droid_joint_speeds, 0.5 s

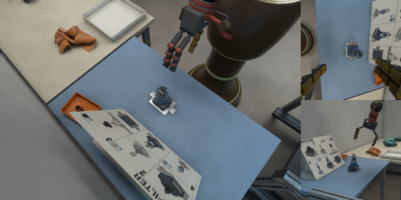R joints 0 -1 43 110 0 8 83, 534 0 231, 34 0 -94, 93 12 34, 132. Torso joints 347. Base. Camera 847 224 717, -25 -35 -90, -72 69 -6

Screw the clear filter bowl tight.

done
